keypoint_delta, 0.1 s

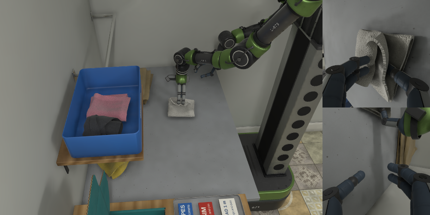R 188 914 1253, -77 64 -3, -64 -77 -3, 43, tips 0 -30 146, 12 30 147, -12 30 147. L 71 964 1073, -6 77 -64, -3 64 77, 25, tips 0 22 145, 12 -20 147, -12 -20 147. Base. Camera 1001, -2 68 73, 100 3 0

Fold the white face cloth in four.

R500500500503503500497497500t500501500i500500500m500500500 L499498510500505508500500500t500502500i500500500m500500500 B500500500
